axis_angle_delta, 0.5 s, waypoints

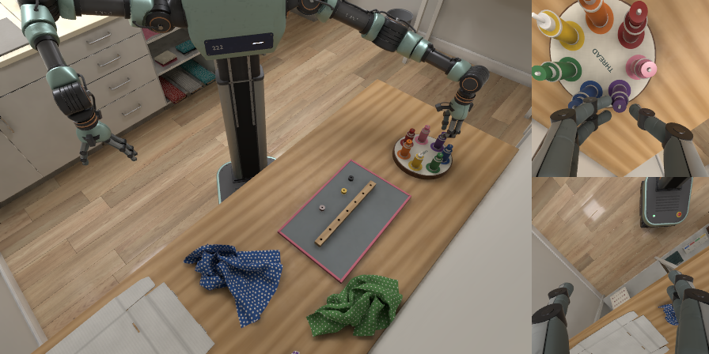R 415 -454 272, 0 0 -100, 0 100 0, 126, tips 0 -75 146, 12 74 147, -12 74 147. L 363 739 116, 0 0 -100, -98 21 0, 23, tips 0 21 146, 12 -20 147, -12 -20 147. Base. Camera 1172 -56 1056, -60 7 -80, 16 99 -3

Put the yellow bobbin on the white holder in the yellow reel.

right position: 0.0 0.0 0.0; rotation: -0.04 -1.00 0.03 0.1
left position: 4.7 -14.8 1.3; rotation: 0.61 -0.01 -0.79 0.1; gripper: 2.5; index: 0.0 0.0 0.0; middle: 0.0 0.0 0.0
